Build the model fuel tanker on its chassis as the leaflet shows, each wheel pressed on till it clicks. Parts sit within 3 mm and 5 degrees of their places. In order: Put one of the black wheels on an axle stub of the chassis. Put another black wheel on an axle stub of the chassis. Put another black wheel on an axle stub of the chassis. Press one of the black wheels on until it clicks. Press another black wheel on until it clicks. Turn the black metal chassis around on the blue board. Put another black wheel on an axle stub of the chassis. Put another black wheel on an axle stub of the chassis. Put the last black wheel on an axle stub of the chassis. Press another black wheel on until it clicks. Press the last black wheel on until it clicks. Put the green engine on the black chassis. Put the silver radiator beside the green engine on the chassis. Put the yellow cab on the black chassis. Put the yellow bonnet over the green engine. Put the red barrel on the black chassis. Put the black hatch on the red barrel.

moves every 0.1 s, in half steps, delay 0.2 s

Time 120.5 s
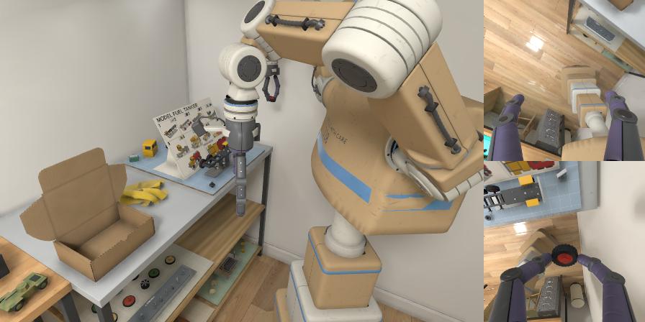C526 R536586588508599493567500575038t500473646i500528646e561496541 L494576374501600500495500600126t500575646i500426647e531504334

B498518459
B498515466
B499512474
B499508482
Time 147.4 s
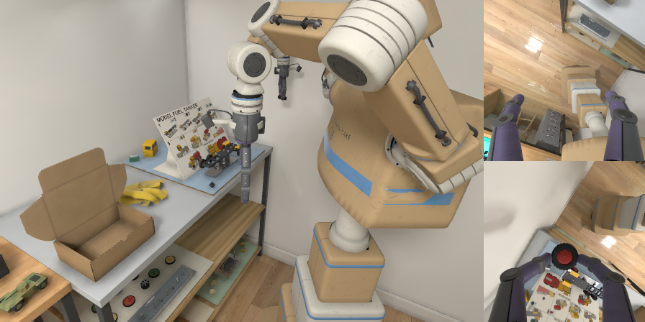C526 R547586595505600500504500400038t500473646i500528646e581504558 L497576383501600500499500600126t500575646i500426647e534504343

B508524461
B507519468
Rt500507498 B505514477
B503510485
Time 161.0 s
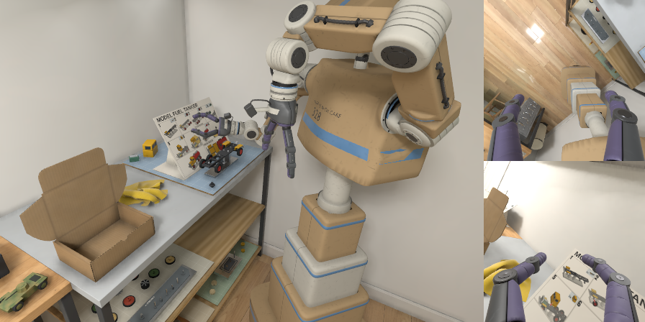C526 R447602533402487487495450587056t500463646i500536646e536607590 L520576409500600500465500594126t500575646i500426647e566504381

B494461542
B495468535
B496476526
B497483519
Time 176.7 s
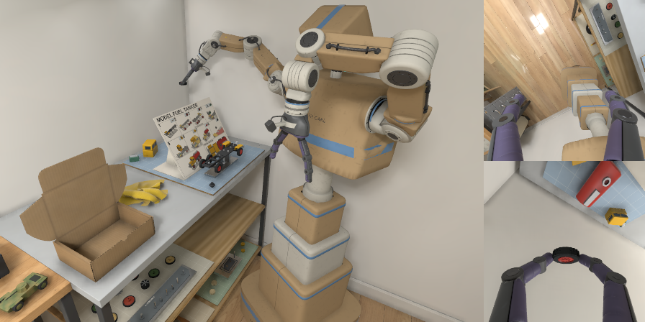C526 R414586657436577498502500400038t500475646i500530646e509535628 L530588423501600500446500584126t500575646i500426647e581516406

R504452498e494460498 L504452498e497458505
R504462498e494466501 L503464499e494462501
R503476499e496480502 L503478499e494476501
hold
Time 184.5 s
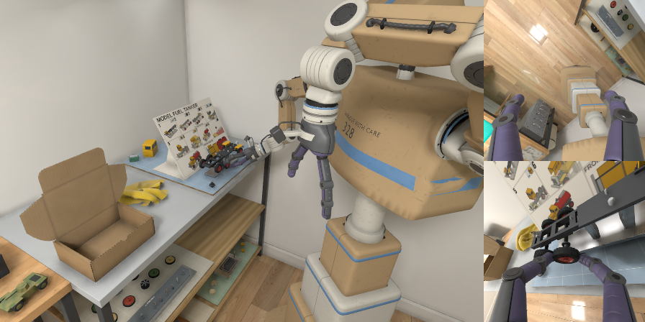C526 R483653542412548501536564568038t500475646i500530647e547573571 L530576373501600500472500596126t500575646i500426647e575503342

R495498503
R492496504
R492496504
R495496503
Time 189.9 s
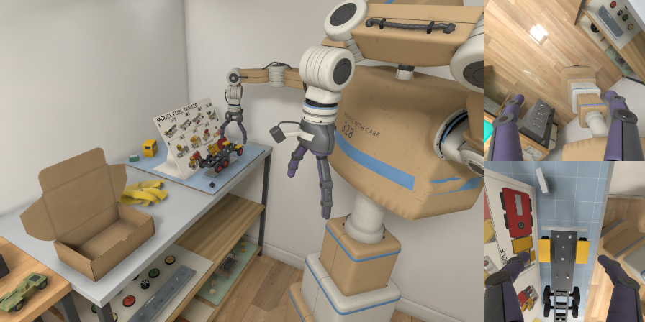C526 R487638582499600499588500453110t500436646i500563647e536556567 L530576373501600500472500596126t500575646i500426647e575503342

hold
hold
hold
hold
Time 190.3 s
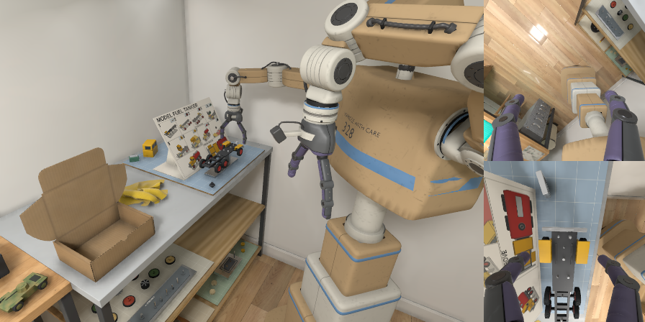C526 R487638583500600500588500453110t500436646i500563647e535556567 L530576373501600500472500596126t500575646i500426647e575503342

hold
R505506497
R503516497
R503524497
R503530497
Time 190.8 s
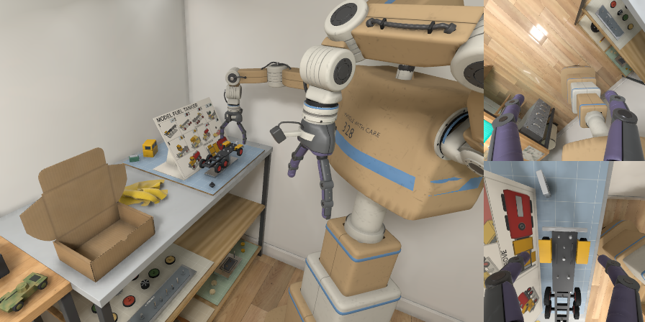C526 R487639583500600500588500453110t500436646i500563647e535556567 L530576373501600500472500596126t500575646i500426647e575503342

R503534497
R503534497
R503528497502498501500
R503518497
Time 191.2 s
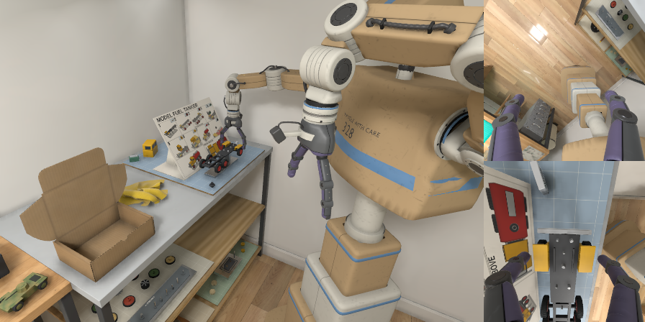C526 R486646582500600500588500453110t500436646i500563647e534559565 L530576373501600500472500596126t500575646i500426647e575503342

R503506497
hold
hold
hold
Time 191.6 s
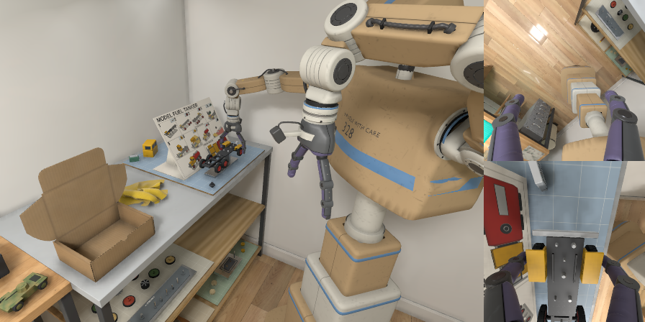C526 R486652582500600501589500454110t500436646i500563647e533562564 L530576373501600500472500596126t500575646i500426647e575503342

hold
R505498497t500512500i500489500
R504500499500502500500t500513500
Ri500489500
Rt500498500i500497500
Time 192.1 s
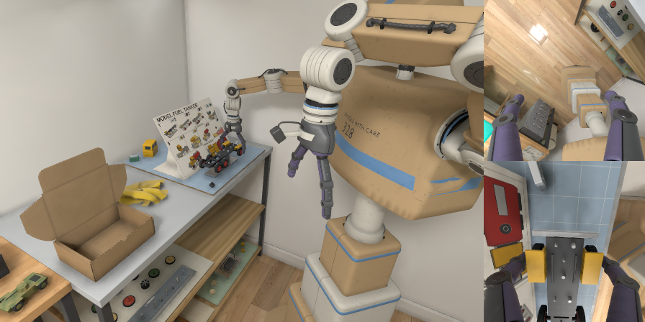C526 R486652582500600501588500453098t500443647i500557647e533562564 L530576373501600500472500596126t500575646i500426647e575503342

R503496497t500507502i500481501
Rt500521500i500462497
Rt500532498i500449491
hold
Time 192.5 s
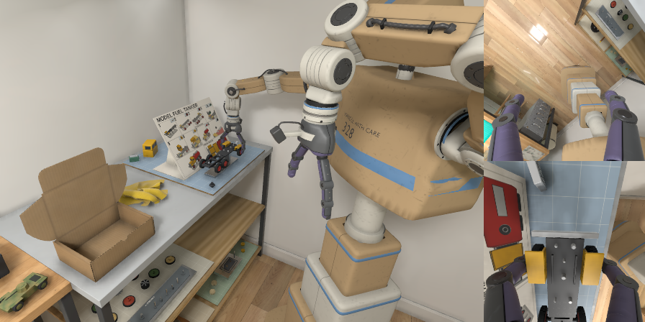C526 R486652582500600501588500453093t500445647i500554647e533562564 L530576373501600500472500596126t500575646i500426647e575503342

Rt500535495i500447488
Ri500448488
hold
hold
hold
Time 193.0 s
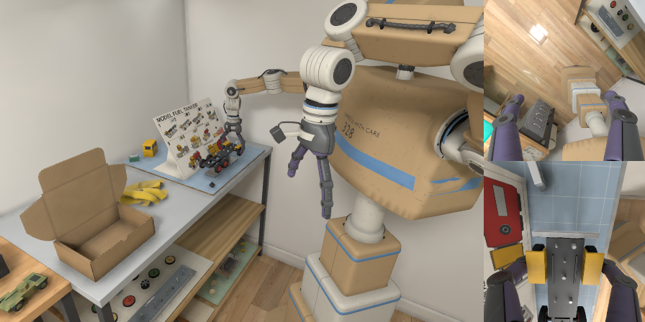C526 R486652582500600500588500453089t500447647i500553647e532562564 L530576373501600500472500596126t500575646i500426647e575503342

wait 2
Rt500527498i500457493
Rt500510500i500483500
Rt500499500i500501500
Rt500497500i500503500
Rt500496500i500505500
Rt500490500i500510500
Rt500492500i500508500
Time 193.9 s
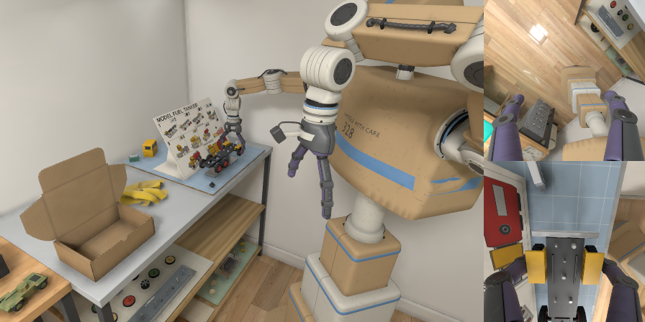C526 R486652582500600500588500453095t500444646i500556647e532562564 L530576373501600500472500596126t500575646i500426647e575503342

Rt500496500i500504500
hold
hold
hold
hold
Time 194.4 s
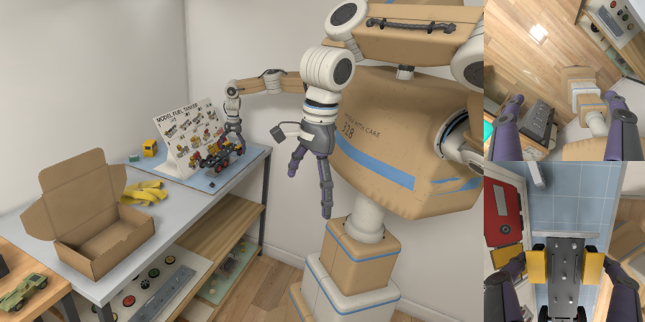C526 R486652582500600500588500453111t500436646i500563647e533562564 L530576373501600500472500596126t500575646i500426647e575503342

R504496495
R498496485
R492496472
R482496457
R477496447
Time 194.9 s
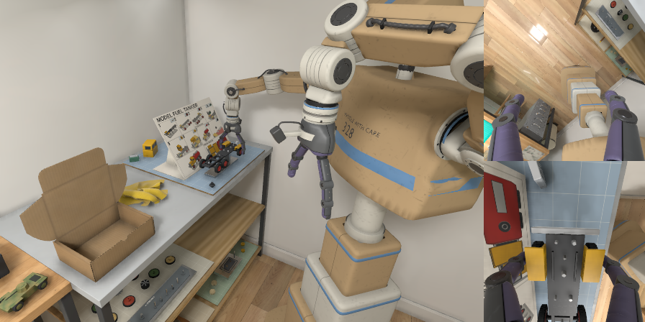C526 R485652580500600501588500453111t500436646i500563647e532562564 L530576373501600500472500596126t500575646i500426647e575503342

R475494440
R474494437499498502500
R472496437
R473496439e467498464
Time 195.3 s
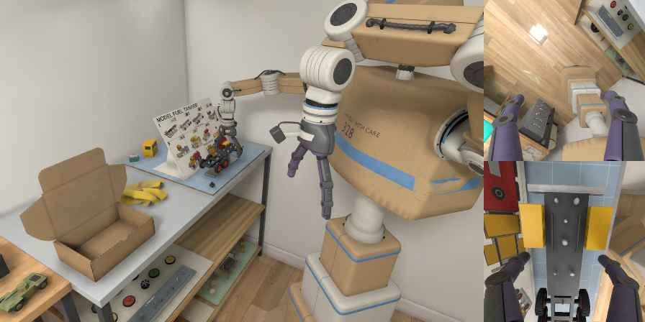C526 R479652569500600501588500453111t500436646i500563647e529563560 L530576373501600500472500596126t500575646i500426647e575503342

R474496442e464496461
R474494442e466498460
R478494451e470498461
R485496462
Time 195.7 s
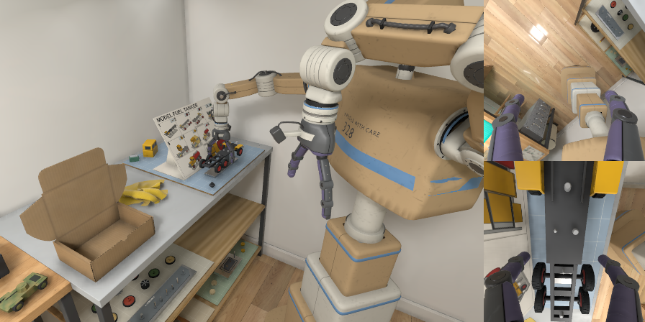C526 R472652556500600500588501453111t500436646i500563647e523562554 L530576373501600500472500596126t500575646i500426647e575503342

R495496477
hold
hold
hold
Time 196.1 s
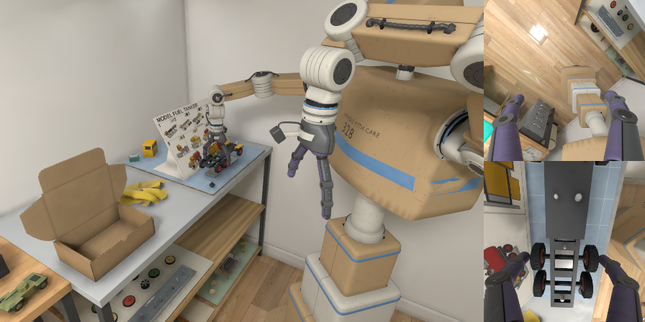C526 R469652549499600500588501453111t500436646i500563647e519562549 L530576373501600500472500596126t500575646i500426647e575503342

hold
R504498499t500505500i500497500
Rt500512500i500489500
R504498499
Rt500508500i500490500
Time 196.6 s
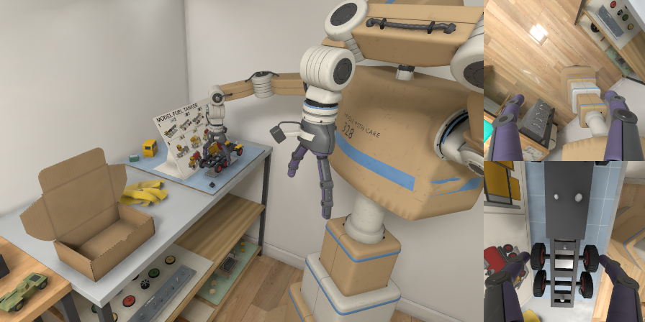C526 R469652549499600500589501453109t500437646i500563647e519562549 L530576373501600500472500596126t500575646i500426647e575503342

Rt500496500i500497500
Rt500507502i500481501
Rt500521500i500462497
R504496499t500532498i500449491
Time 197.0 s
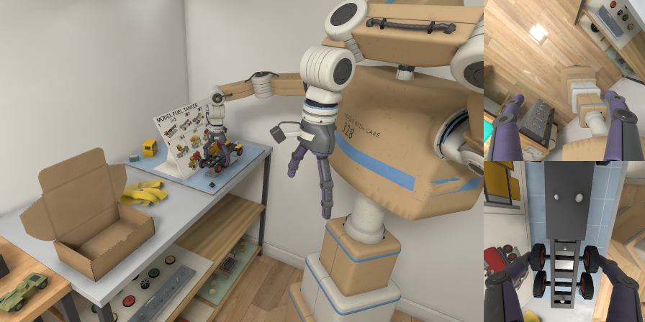C526 R469652549499600500589501454095t500444646i500556647e519562549 L530576373501600500472500596126t500575646i500426647e575503342

hold
Rt500535495i500447487
Ri500448488
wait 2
Rt500534496
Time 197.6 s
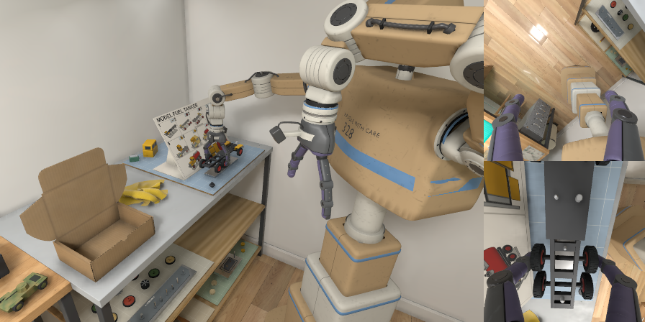C526 R469652549500600500589500454089t500446647i500553647e519562549 L530576373501600500472500596126t500575646i500426647e575503342

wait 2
Rt500524499i500462495
Rt500507500i500489500
Rt500499500i500501500
Rt500497500i500503500
Rt500494500i500505500
Rt500490500i500510500
Rt500493500i500508500
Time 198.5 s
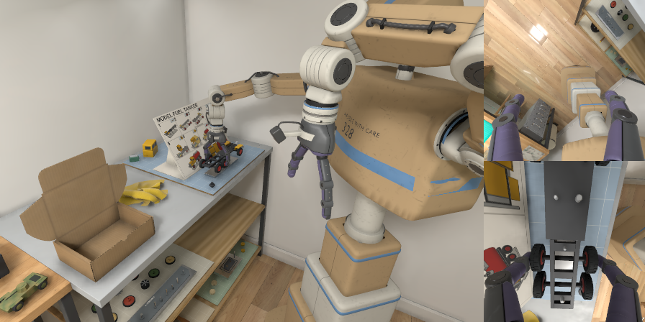C526 R469652549500600500589500453094t500444646i500555647e519562549 L530576373501600500472500596126t500575646i500426647e575503342

Rt500497500i500504500
Rt500501500
hold
hold
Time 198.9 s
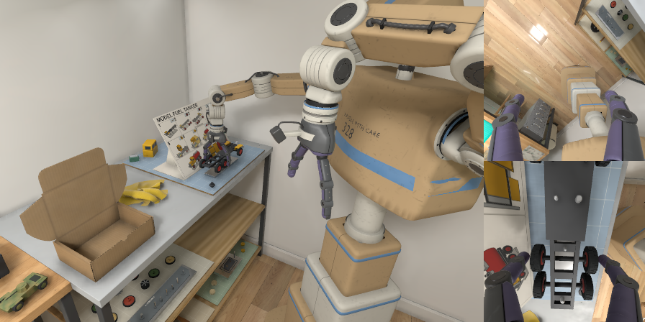C526 R469652550499600500589501453111t500435646i500563647e519562549 L530576373501600500472500596126t500575646i500426647e575503342

hold
R503496497
R498496487
R491496474500502500500
R485494460
R480494452
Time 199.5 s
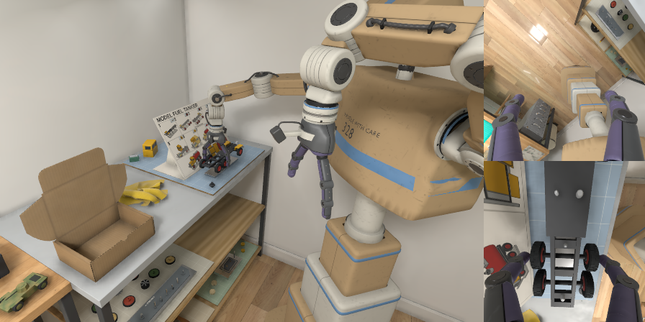C526 R468652548499600500588501453110t500436646i500563647e519562548 L530576373501600500472500596126t500575646i500426647e575503342

R481494454
R488494465e476498455
R497494482500500500500e486494472
hold
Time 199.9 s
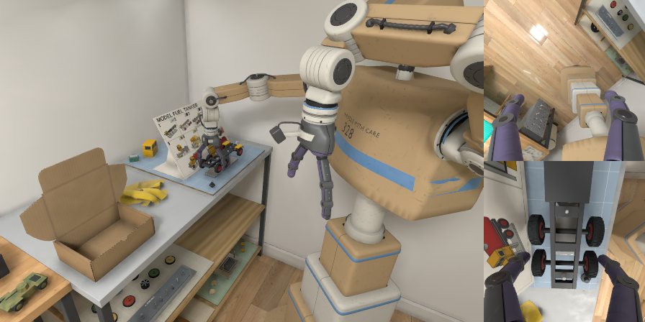C526 R463652539500600500588500453110t500436646i500563647e514563539 L530576372501600500472500596126t500575646i500426647e575503342

R505496497
hold
hold
hold
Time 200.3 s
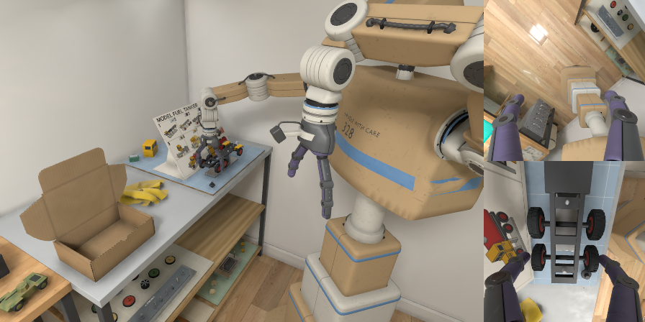C526 R463651538500600500588500453110t500436646i500563647e513562537 L530575373501600500472500596126t500575646i500426647e575503342

hold
hold
R509496499
hold
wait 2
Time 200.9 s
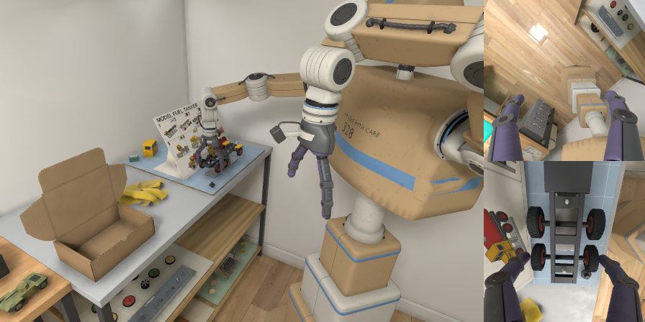C526 R463652537500600500588500453110t500436646i500563647e513562537 L530576373501600500472500596126t500575646i500426647e575503342

R505498497t500507500i500495500
Rt500512500i500490500
R505498497i500490500
Rt500507500i500490500
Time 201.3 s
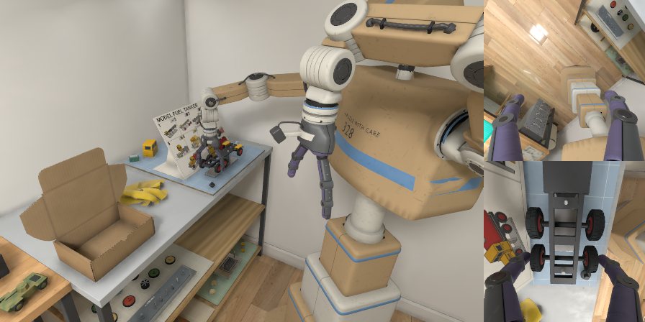C526 R463652538500600500588500453104t500440646i500561647e513562537 L530576373501600500472500596126t500575646i500426647e575503342

R507496498t500497500i500497500
Rt500508502i500481501
Rt500523500i500463497
Rt500533498i500451492
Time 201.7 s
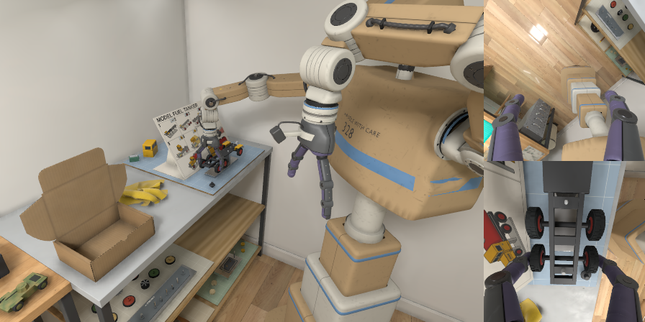C526 R463652537500600500588500453095t500443646i500555647e513562537 L530576373501600500472500596126t500575646i500426647e575503342

Ri500452491
Rt500536495i500449488
hold
hold
Rt500534495
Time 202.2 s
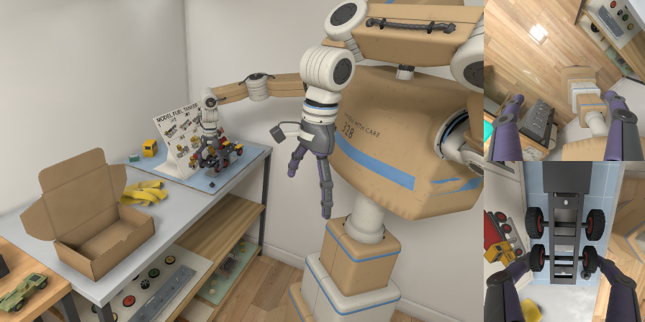C526 R463652538500600500588500453089t500446647i500552647e513562537 L530576373501600500472500596126t500575646i500426647e575503342

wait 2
R505496497502498501500t500525499i500463495
Rt500507501i500489501
Rt500499500i500501500
Rt500497500i500503500
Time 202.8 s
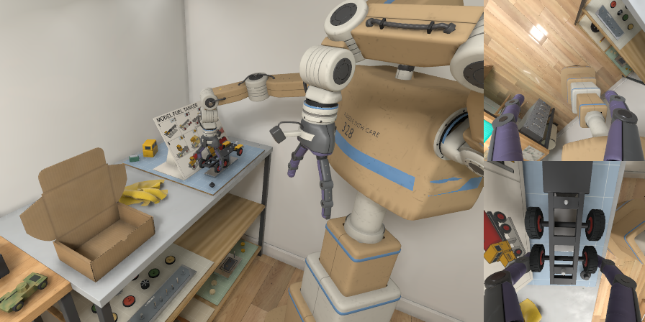C526 R463652537500600500588500453089t500446646i500552647e513562536 L530576373501600500472500596126t500575646i500426647e575503342

Rt500495500i500505500
Rt500491500i500511500
Rt500493500i500508500
Rt500497500i500504499
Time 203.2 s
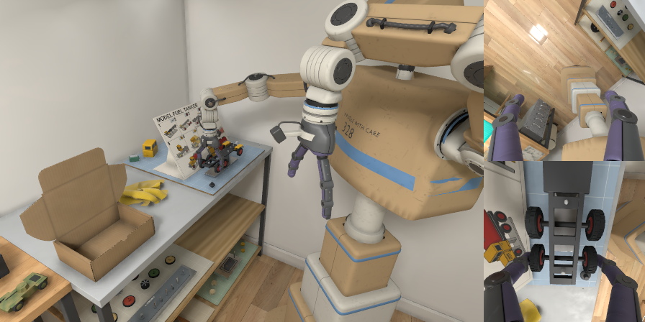C526 R463652537500600500588500453097t500441646i500555647e513562536 L530576373501600500472500596126t500575646i500426647e575503342

Rt500501500
hold
hold
hold
R506492500
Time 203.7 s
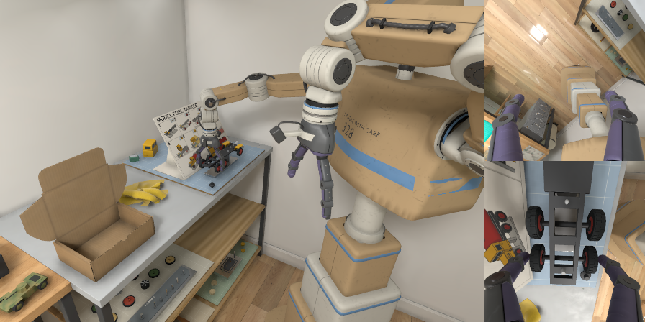C526 R463652537500600501589500453109t500436646i500562647e513562537 L530576373501600500472500596126t500575646i500426647e575503342

R506478500
R505464497
R505450497e498462506
R507440498e499452510
R509444499e501460504
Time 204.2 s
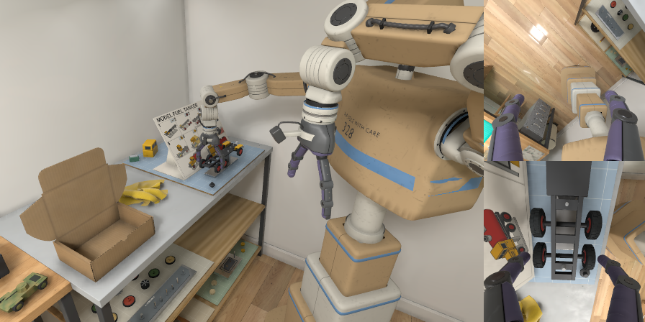C526 R463648538500600501588500453109t500436646i500562647e513560538 L530576373501600500472500596126t500575646i500426647e575503342

R507458498e497474497
R505476497e496486492
Re497498491
hold
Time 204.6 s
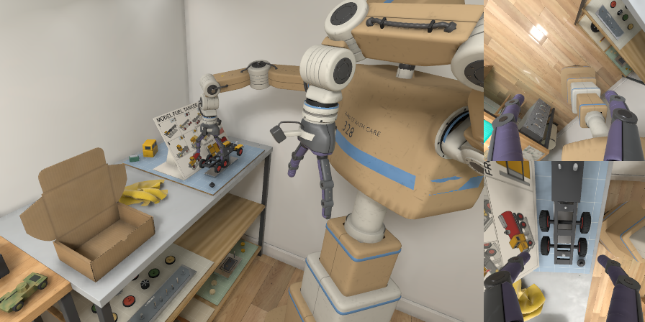C526 R463637538500600501588501453109t500436646i500562647e514551541 L530575373501600500472500596126t500575646i500426647e575503341

R504498499
hold
hold
R512486483t500507500i500493500
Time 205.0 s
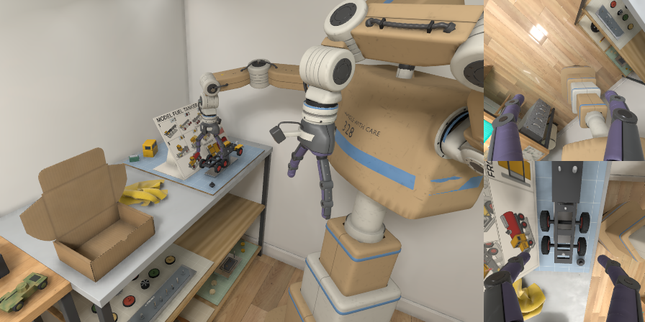C526 R463637538500600501588500453109t500436646i500562647e514550541 L530576373501600500472500596126t500575646i500426647e575503341

R521472467t500512500i500488500e505476510
R532460453t500511500i500488500e509460511
R538452439t500507500i500488500e508456507 L505498497
R543444430t500504500i500488500e505454497
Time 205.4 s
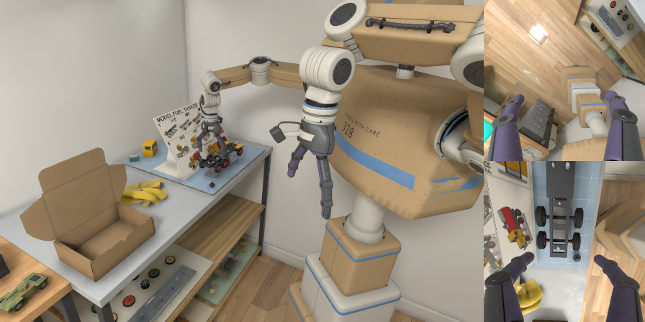C526 R465633533500600501589501454092t500445646i500554647e515548543 L530576373501600500472500596126t500575646i500426647e575503341

R545440424t500504500i500488500e503454490
R542444427t500506500i500495500e502452482
R540448433t500508500i500495500e500456479
R533458448t500509500e498466479
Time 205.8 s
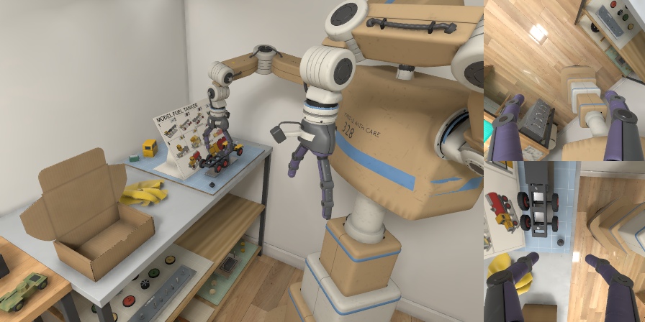C526 R474622518499600501589501453072t500452646i500540647e518537545 L530576372501600500472500596126t500575646i500426647e575503342

R523468461t500499500i500494500e498470479
R513482479t500510499i500480496
R507492492t500504500i500495500
Rt500503500i500505501
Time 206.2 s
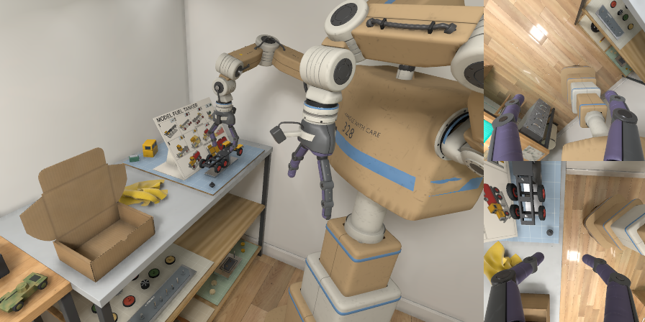C526 R480614508499600501589501454061t500458646i500535647e518529542 L530576372501600500472500596126t500575646i500426647e575503342

hold
hold
Ri500503500
R501498498
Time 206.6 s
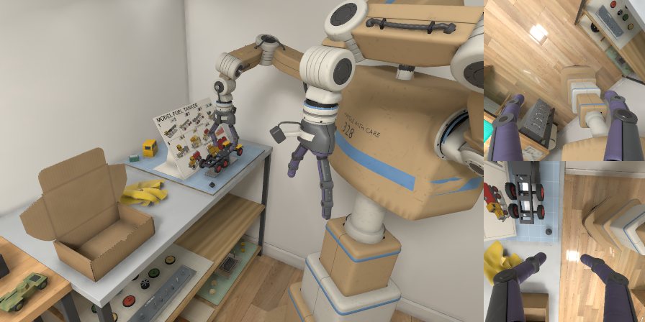C526 R480614507500600501589500454056t500463646i500535647e518528541 L530576373501600500472500596126t500575646i500426647e575503342

hold
hold
R503496499
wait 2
B500499503
